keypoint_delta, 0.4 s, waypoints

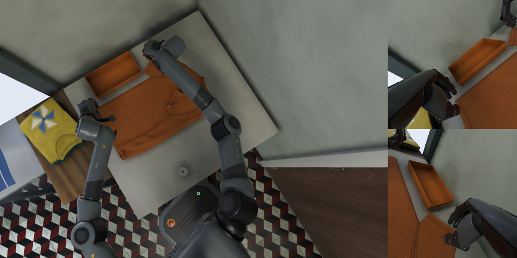R -173 1214 467, 1 100 0, -88 1 48, 21, tips 17 28 123, 25 66 124, 6 67 125, -14 66 121. L -410 1201 231, 0 100 1, 48 1 -88, 22, tips 17 -28 123, 25 -66 125, 6 -66 125, -14 -67 121. Base. Camera 2049, 0 99 13, 100 0 0

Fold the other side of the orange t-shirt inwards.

R493534507505501499497501502t500500500i500500500m500500500r500500500 L497541504498500505502500497t500501500i500500500m500500500r500500500
